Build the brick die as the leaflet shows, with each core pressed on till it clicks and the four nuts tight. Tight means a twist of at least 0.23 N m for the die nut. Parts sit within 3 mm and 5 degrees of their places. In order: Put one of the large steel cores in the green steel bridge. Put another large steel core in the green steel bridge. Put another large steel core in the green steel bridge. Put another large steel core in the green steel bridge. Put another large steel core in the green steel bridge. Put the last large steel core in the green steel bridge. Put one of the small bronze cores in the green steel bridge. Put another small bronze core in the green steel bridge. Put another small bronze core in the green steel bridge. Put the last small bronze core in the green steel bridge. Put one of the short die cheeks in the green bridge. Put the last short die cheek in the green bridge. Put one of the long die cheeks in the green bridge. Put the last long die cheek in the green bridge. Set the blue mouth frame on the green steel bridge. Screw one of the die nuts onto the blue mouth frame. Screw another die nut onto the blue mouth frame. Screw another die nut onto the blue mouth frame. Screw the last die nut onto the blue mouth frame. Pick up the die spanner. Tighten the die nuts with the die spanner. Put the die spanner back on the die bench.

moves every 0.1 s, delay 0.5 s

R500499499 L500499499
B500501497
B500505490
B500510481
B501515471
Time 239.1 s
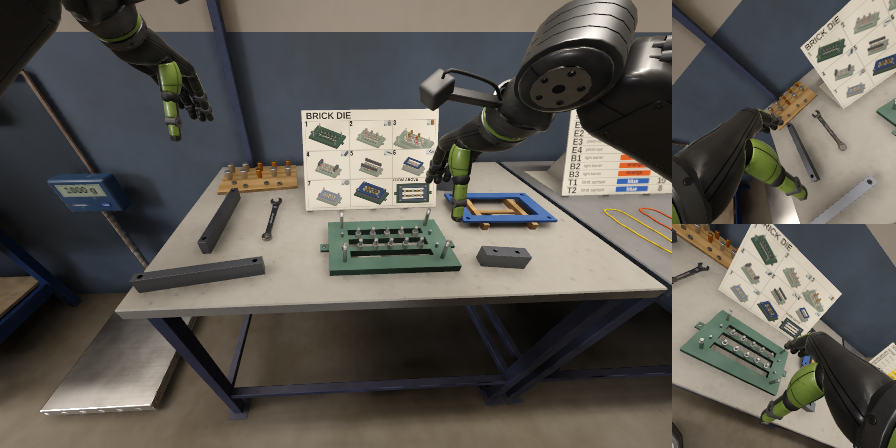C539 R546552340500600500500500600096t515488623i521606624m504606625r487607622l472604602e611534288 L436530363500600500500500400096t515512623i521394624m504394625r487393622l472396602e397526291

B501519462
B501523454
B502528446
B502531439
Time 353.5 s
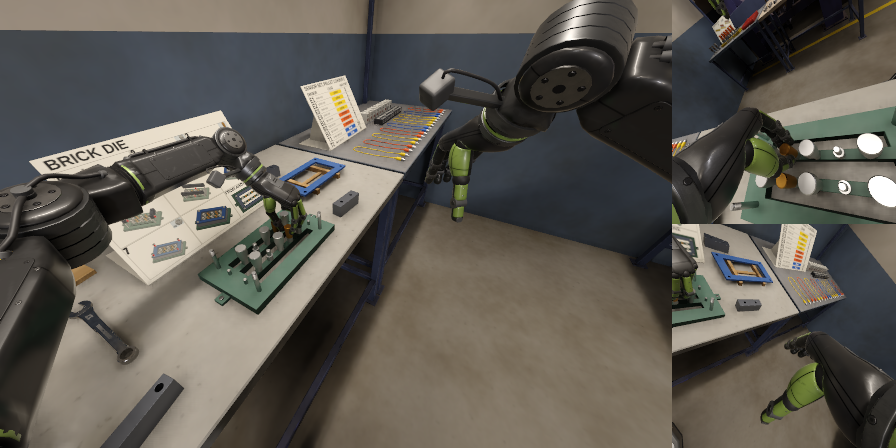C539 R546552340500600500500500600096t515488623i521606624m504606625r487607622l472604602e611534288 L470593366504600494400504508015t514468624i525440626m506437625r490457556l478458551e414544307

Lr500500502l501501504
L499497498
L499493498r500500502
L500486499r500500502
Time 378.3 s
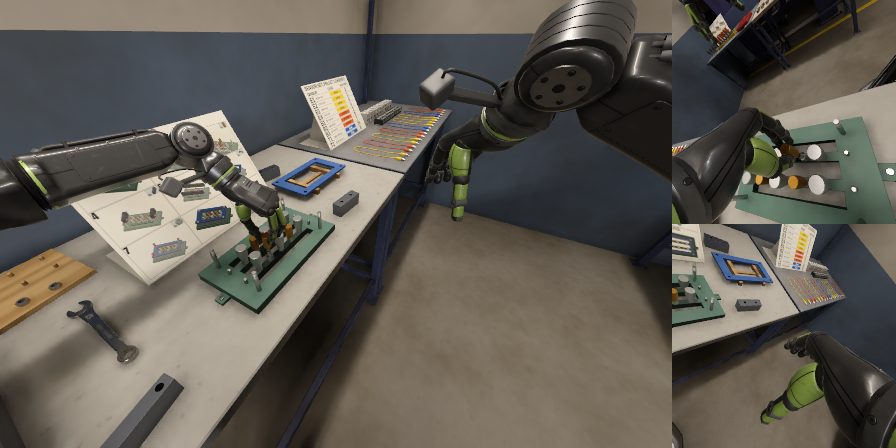C539 R546552340500600499500501600096t515488623i521606624m504606625r487607622l472604602e611534288 L461586350501600500400501508011t515466624i524441626m506440625r490457556l478459551e396536293

L498506499498500496500
L499507499
L500508499
L500509499
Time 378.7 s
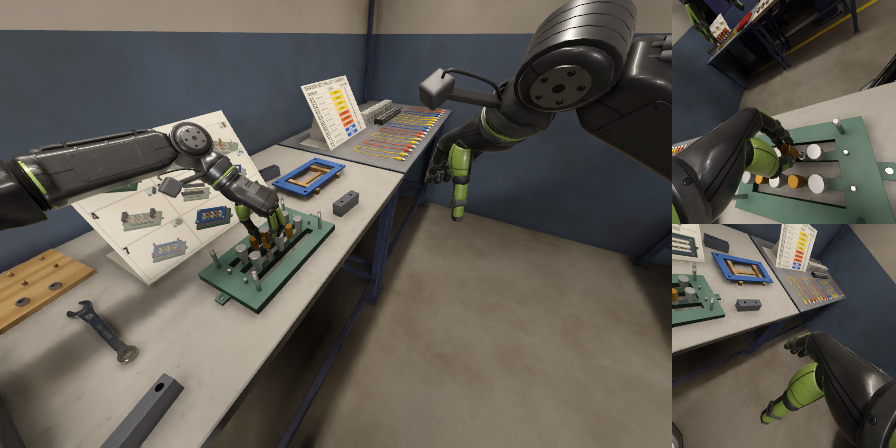C539 R546552340500600500500500600096t515488623i521606624m504606625r487607622l472604602e611534288 L461587350501600500400501509011t515467624i523441625m506440625r490457556l478459551e396536293

L500510499
L500509499
L500508499
L500510499
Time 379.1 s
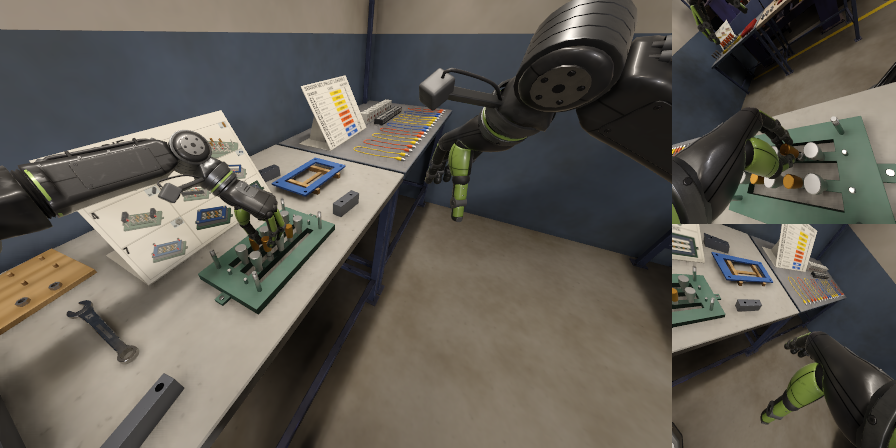C539 R546552340500600499500501600096t515488623i521606624m504606625r487607622l472604602e611534288 L461590350506600497401506508011t515467624i523441625m506441625r490457556l478459551e395539294

L500511499
hold
L499506499t502480493i499510497e501500501
L499502499e501497500
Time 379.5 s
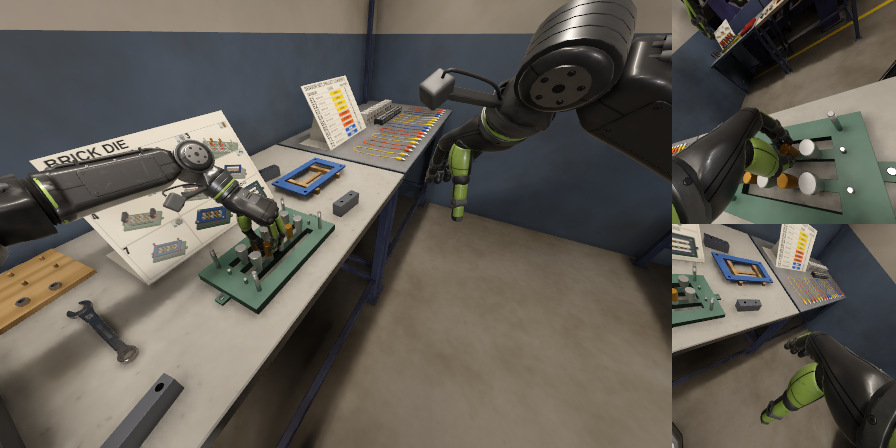C539 R546552340500600500500500600096t515488623i521606624m504606625r487607622l472604602e611534288 L461593350506600498401506508011t515467624i523441625m506441624r490457556l478459551e395541294

L500499499
L500497498
hold
hold
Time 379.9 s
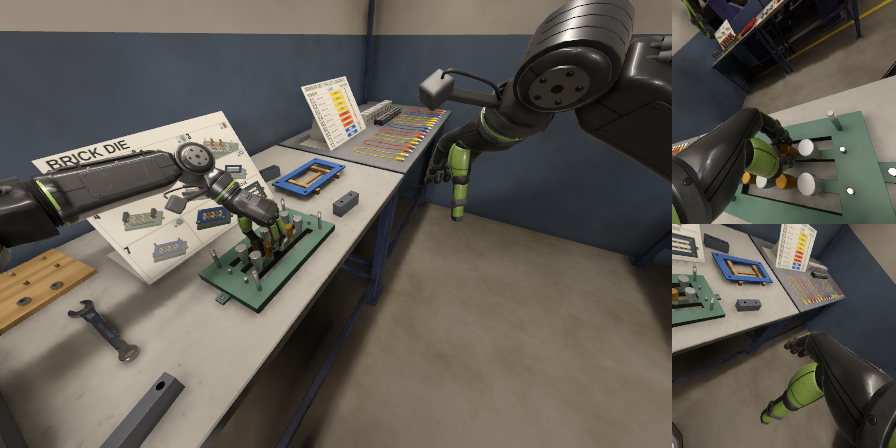C538 R546552340500600500500500600096t515488623i521606624m504606625r487607622l472604602e611534289 L461594351506600498401506508011t515467624i523441625m506441624r490457556l478459551e395541295

hold
L500497499
Lt501489497i499506498m500504498
Lt500499500i500501500m500501500
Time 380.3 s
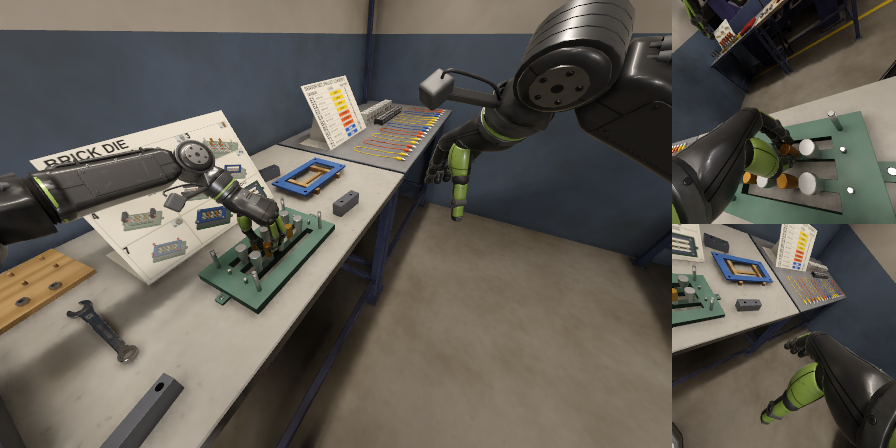C539 R546552340500600499500501600096t515488623i521606624m504606625r487607622l472604602e611534288 L461593350505600497401506508011t515467624i524441626m506441624r490457556l478459551e395540294

Lt500502500i500498500m500498500
Lt500504500i500496500m500496500
Lt500507500i500491500m500492500r500501502l500501502
Lt500507500i500492500m500492500r500502503
Lt500504500m500496501r500502507l501502505
Lr500500504l501501503
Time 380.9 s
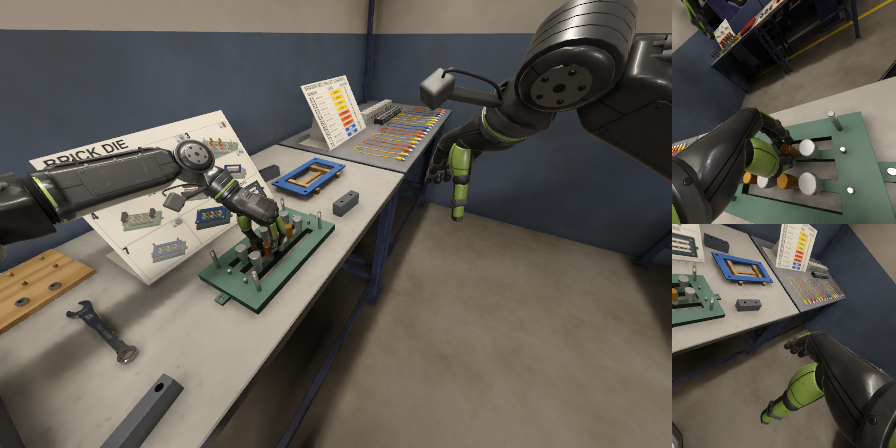C539 R546552340500600500500500600096t515488623i521606624m504606625r487607622l472604602e611534288 L461593350506600497401506508014t515469625i524440626m506439625r490457556l478459551e395540294

Li499500500m501500500r500501503
Lr500500502l500500502
hold
Lr500500502
